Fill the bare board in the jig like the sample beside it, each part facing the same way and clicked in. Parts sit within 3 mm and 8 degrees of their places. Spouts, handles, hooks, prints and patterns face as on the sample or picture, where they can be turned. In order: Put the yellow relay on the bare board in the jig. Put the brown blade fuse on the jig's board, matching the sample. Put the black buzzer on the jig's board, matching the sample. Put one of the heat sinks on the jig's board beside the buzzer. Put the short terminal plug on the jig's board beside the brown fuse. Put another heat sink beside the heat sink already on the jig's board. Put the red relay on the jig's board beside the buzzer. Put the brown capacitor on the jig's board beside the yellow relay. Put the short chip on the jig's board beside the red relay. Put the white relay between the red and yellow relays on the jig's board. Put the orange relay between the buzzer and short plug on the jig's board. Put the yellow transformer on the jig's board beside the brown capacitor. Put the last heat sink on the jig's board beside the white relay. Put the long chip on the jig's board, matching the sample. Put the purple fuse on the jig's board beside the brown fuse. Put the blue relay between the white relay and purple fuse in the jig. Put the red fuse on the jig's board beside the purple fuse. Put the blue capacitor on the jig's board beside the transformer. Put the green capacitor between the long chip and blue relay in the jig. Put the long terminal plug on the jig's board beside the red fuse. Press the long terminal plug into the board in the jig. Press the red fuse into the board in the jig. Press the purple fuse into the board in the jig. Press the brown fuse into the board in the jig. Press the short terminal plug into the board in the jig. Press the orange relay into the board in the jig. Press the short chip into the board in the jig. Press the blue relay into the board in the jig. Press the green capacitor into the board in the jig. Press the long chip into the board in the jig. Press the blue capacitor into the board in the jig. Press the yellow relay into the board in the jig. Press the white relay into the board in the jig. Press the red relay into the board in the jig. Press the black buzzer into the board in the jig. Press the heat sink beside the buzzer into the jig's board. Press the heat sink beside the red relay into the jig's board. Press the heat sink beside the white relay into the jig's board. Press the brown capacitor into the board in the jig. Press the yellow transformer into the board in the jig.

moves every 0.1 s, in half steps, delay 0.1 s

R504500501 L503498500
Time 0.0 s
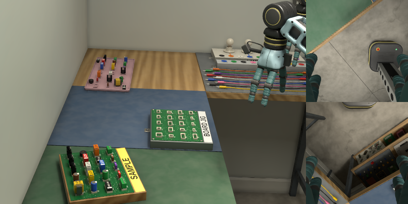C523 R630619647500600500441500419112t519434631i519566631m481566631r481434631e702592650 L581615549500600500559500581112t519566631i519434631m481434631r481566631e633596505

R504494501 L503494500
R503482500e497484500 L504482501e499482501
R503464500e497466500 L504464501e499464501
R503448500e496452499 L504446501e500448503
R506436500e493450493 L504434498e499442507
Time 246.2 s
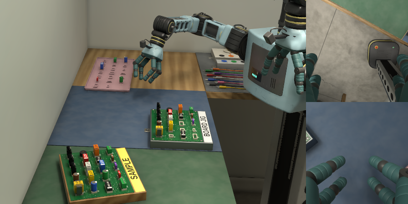C523 R491657686465586463428501569034t519475631i519525631m481524631r481476631e558623764 L585594523500600500456500590112t519566631i519434631m481434631r481566631e648574547

R427500623501538499500
R427500620501536501500
R427502620501536501500
R428502622501536501500
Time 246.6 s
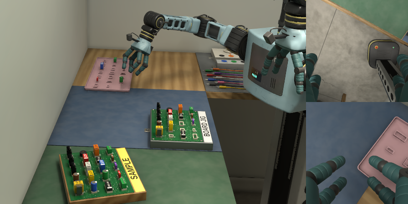C523 R478657707459586471444502583034t519475631i519525631m481524631r481476631e562626765 L585594523500600500456500590112t519566631i519434631m481434631r481566631e648574547

R427500623501538501500
R427500623501538501500
R428500622503538500500
R428500622503536500500
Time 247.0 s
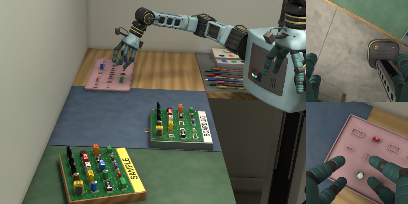C523 R465657728454587480463502593034t519475631i519525631m481524631r481476631e560625765 L585594523500600500456500590112t519566631i519434631m481434631r481566631e648574547

R428500622503536500500
R430508620501536501500
R430518620503536503500
R432530614503536503500
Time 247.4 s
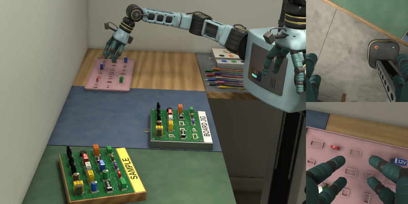C523 R454658746452587488481503598034t519476631i519525631m481524631r481476631e556622763 L585594523500600500456500590112t519566631i519434631m481434631r481566631e648574547

R438542606503534503500
R450544587503528503500
R466536564503520503500
R480524539e472492477
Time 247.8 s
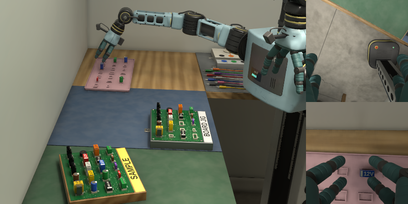C523 R443666764450587498500502600034t519476631i519525631m481524631r481476631e546620756 L585594523500600500456500590112t519566631i519434631m481434631r481566631e648574547

hold
hold
R501498501501502501500
hold
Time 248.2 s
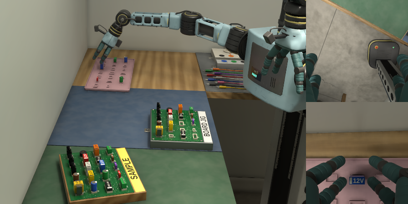C523 R441667767450587500502501600034t519476631i519525631m481524631r481476631e545619755 L585594523500600500456500590112t519566631i519434631m481434631r481566631e648574547

hold
R501512499t500498500i500501500m500502500r500498500
R503526497
R504530498t500499500
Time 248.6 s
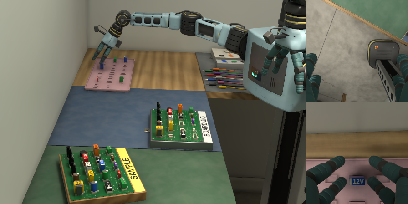C523 R441669767450586500502501600035t519474631i519525631m481525631r481475631e544620755 L585594523500600500456500590112t519566631i519434631m481434631r481566631e648574547

R503524500
hold
R503504500
hold
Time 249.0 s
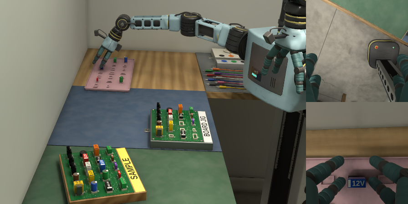C523 R441673767450586500502501600036t519474631i519526631m481526631r481474631e544620755 L585593523500600500456500590112t519566631i519434631m481434631r481566631e648574547

hold
hold
hold
R503496497
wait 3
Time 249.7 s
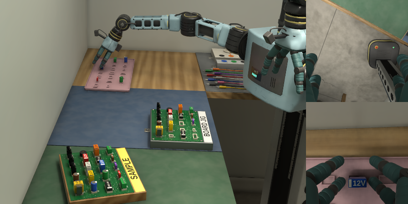C523 R441672766450586500502501600036t519474631i519526631m481526631r481474631e545620755 L585593523500600500456500590112t519566631i519434631m481434631r481566631e648574547

Rt500505500i500496500m500495500r500505500
hold
Rt500505500i500496500m500495500
Rt500505500i500496500m500495500r500504500
Rt500505500i500496500m500495500r500504500
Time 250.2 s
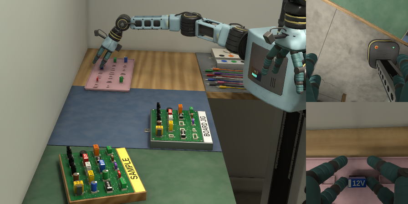C523 R441672766450586500502501600025t519480631i519521631m481521631r481479631e545620755 L585593523500600500456500590112t519566631i519434631m481434631r481566631e648574547

R504498498t500505500i500496500m500499500r500499500
Rt500505500i500496501m500500499r500499500
Rt500505500i500496501
Rt500505500i500496500
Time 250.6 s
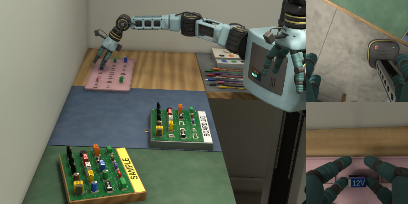C523 R441672766450586500502501600014t519487631i519517631m481521631r481478631e545620755 L585593523500600500456500590112t519566631i519434631m481434631r481566631e648574547

Rt500505500i500494500
Rt500505500i500494500m500501500
Rt500506500i500495500
Ri500494500
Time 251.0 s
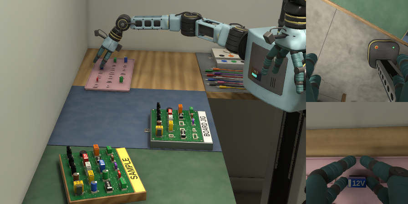C523 R441672766450586500502501600002t519493631i519511631m481522631r481478631e545620755 L585593523500600500456500590112t519566631i519434631m481434631r481566631e648574547

Ri500494500
Rt500502499i500498499m500499500r500502500
Rt500507497i500491496m500491498r500510498
Rt500501499i500496499m500496500r500505500
Rt500502500i500496499m500499500r500502500
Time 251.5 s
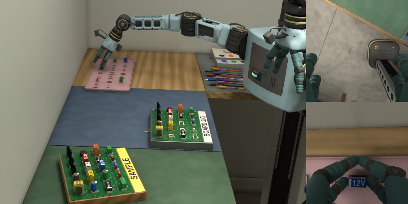C523 R441672766450586500502501600000t519496631i519508631m481521631r481480631e545620755 L585593523500600500456500590112t519566631i519434631m481434631r481566631e648574547

Rt500504499i500494498m500496499r500504499
Rt500504498i500494497
hold
R503496500r500504498
R503494500
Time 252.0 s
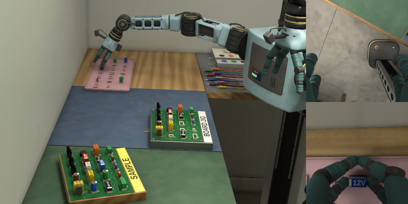C523 R441672766450586500502501600000t519495631i519508631m481521631r481480631e545620755 L585593523500600500456500590112t519566631i519434631m481434631r481566631e648574547

R503478500i500495498
R504458496
R515430478t500503499
R527412456
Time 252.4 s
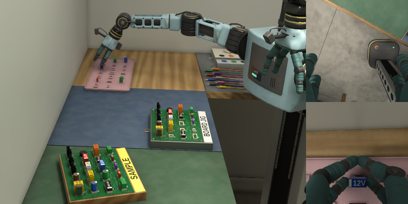C523 R442668766450586500502501600000t519495631i519508631m481521631r481480631e546619756 L585593523500600500456500590112t519566631i519434631m481434631r481566631e648574547

R542416428
R554432406t500503498
R562458391
R566478384t500502498i500496497
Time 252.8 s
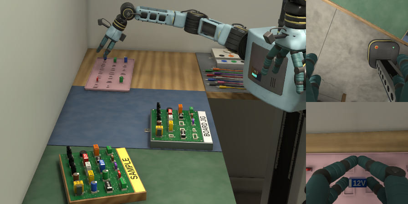C523 R449655754449586501503501600000t519495631i519507631m481521631r481480631e553620761 L585593523500600500456500590112t519566631i519434631m481434631r481566631e648574547

R567490380t500502499i500496498e525516515
R569496378500498497500i500496498e516512509
R569498378e507508504
R569498378e500500500
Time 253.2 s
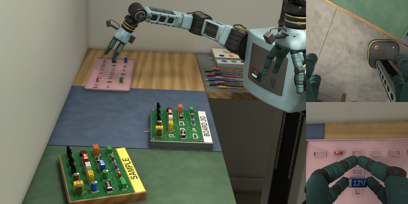C523 R460653733449586501502500600000t519494631i519507631m481521631r481480631e556622763 L585593523500600500456500590112t519566631i519434631m481434631r481566631e647575548

R569500378e493496496
R569500378
R569500378
R572500378
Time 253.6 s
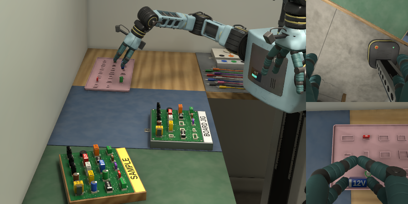C523 R471653713449586501502500600000t519495631i519507631m481521631r481480631e554621762 L585593523500600500456500590112t519566631i519434631m481434631r481566631e647574548

R570502377499498499500e461478472
R569500378e453468465
R569500378e446462455
R570500380e441456446
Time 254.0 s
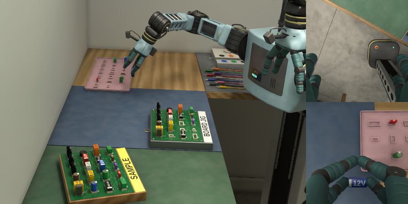C523 R483653692449586501502500600000t519495631i519507631m481521631r481480631e546617756 L585594523500600500456500590112t519566631i519434631m481434631r481566631e648574547

R570500383i500497498
R569500381t500502499
R569500381
R569500381
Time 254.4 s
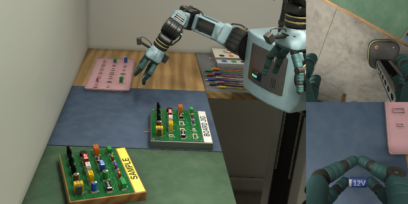C523 R494653671449586501502500600000t519495631i519508630m481521631r481480631e535609743 L585594523500600500456500590112t519566631i519434631m481434631r481566631e648574547

R569500381499498499500e446456390
R569500381e454456381
R569500381e462462373
R569500381e472468368
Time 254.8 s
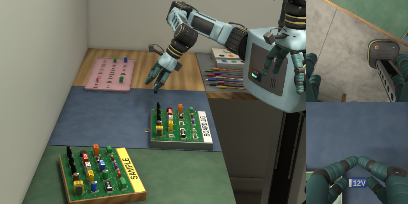C523 R506653650449586501501500600000t519495630i519508630m481521631r481480631e527601723 L585594522500600500456500590112t519566631i519434631m481434631r481566631e648574547

R569504381e482476363
R568506383499498499500e492482364
R566508387
R561508396
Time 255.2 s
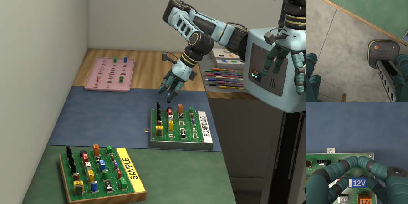C523 R517654629450586501501500600000t519495630i519508630m481521631r481480631e525597700 L585594522500600500456500590112t519566631i519434631m481434631r481566631e648574547

R549508417
R535504442
R519502471
hold
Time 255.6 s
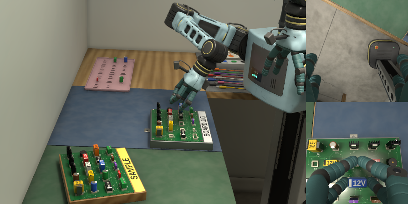C523 R525655616450587501501500600000t519495630i519508630m481521631r481480631e527597687 L585594522500600500456500590112t519566631i519434631m481434631r481566631e648574547

hold
hold
hold
hold
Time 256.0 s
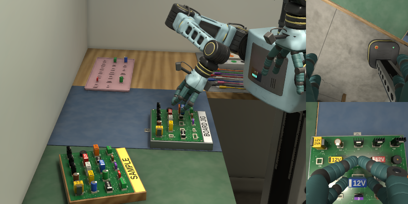C523 R526655615450587500501500600000t519495630i519508630m481521631r481480631e527598686 L585594522500600500456500590112t519566631i519434631m481434631r481566631e648574547

hold
R500500506
hold
hold
R499500504
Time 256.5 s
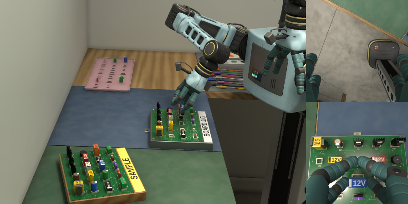C523 R526655615450587500501501600000t519495630i519508630m481521631r481480631e527598686 L585594522500600500456500590112t519566631i519434631m481434631r481566631e648574547

hold
hold
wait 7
R503514503501498499500
R503528503
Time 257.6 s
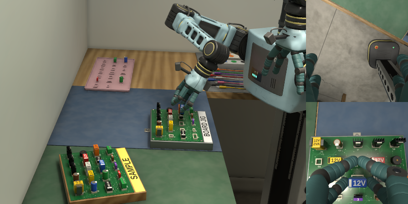C523 R525655615450587500501500600000t519495630i519508630m481521631r481480631e527598686 L585594522500600500456500590112t519566631i519434631m481434631r481566631e648574547

R503542503501498499500
R501546501
R503538503
R503526503
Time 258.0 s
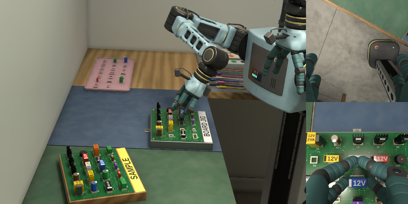C523 R526662615451587500500499600000t519495630i519508630m481521631r481480631e526601685 L585594522500600500456500590112t519566631i519434631m481434631r481566631e648574547

R503514503
R500508503
R500504503
hold
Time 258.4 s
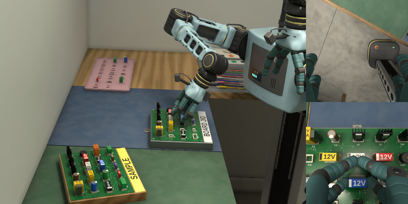C523 R526665615451587500499500600000t519495630i519508630m481521631r481480631e526602685 L585594522500600500456500590112t519566631i519434631m481434631r481566631e648574547

hold
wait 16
Rt500500499i500498499
Rt500492501i500506501m500499500r500501500
Rt500483501i500515501m500502500r500497500
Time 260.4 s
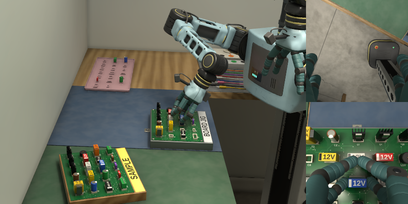C523 R526665615451587500499500600000t519493630i519509630m481521631r481480631e526602685 L585594522500600500456500590112t519566631i519434631m481434631r481566631e648574547

Rt500482501i500517501m500503500r500496501
Rr500496500
Ri500506500r500498500
hold
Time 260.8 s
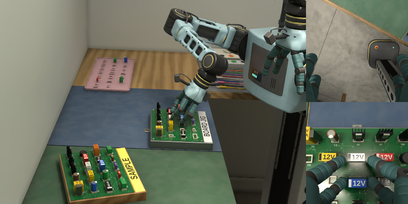C523 R526665615451587500499500600033t519475631i519524631m481524631r481476631e526602685 L585594522500600500456500590112t519566631i519434631m481434631r481566631e648574547

hold
Rt500501500
hold
R500490503i500499500
R500474503
R488460519500506500500
R467456551500518500500
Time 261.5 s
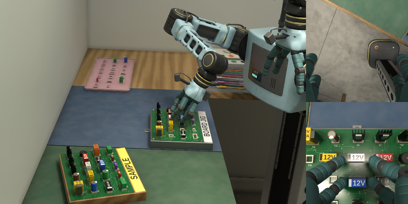C523 R526663615451587500500500600033t519476631i519524631m481524631r481476631e526601686 L585594522500600500456500590112t519566631i519434631m481434631r481566631e648574547

R444462581497532500500
R429474600497540500500
R424486606499542501500e495498585
R422494611500544500500e499502584
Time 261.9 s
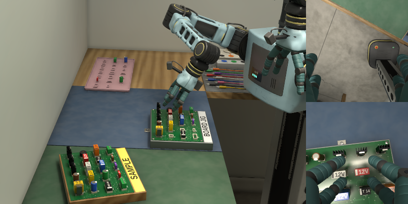C523 R516657628452587508517501598033t519476631i519524631m481524631r481476631e524600700 L585594522500600500456500590112t519566631i519434631m481434631r481566631e648574547

R422498611500544500500
R422498611499544501500
R422498611499544501500
R421500612500544503500
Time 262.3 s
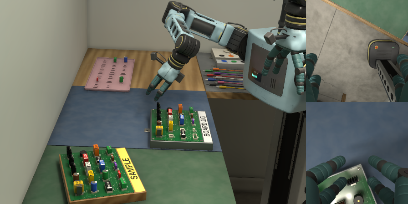C523 R502657647455587519542502591033t519476631i519524631m481524631r481476631e525601715 L585594522500600500456500590112t519566631i519434631m481434631r481566631e648574547

R422500613501544501500
R422500613501544501500
R422500611500544503500e515512552
R422500611500546503500e514510543
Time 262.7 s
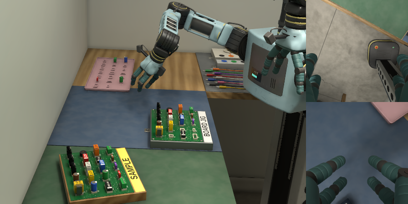C523 R488657666461587530564502577033t519476631i519524631m481524631r481476631e527604726 L585594522500600500456500590112t519566631i519434631m481434631r481566631e648574547

R421500612500546503500e513510536
R421500612500546503500
R422500613500544503500
R422500613500544503500
